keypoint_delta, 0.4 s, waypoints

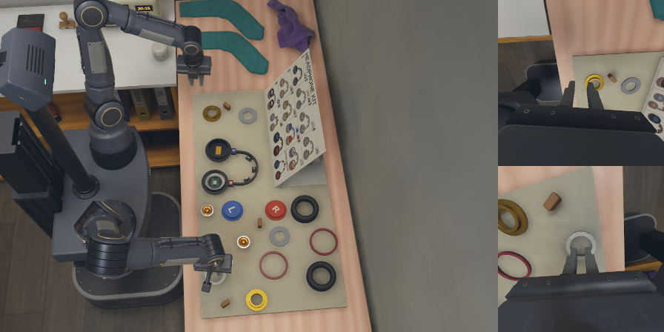R -92 1650 455, 0 100 0, -100 0 7, 14. L -170 1563 1107, 0 100 0, 100 0 -6, 23. Base. Camera 1706, 1 90 45, 100 -1 0

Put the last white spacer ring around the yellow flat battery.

R500522500499500500499499501 B500500500
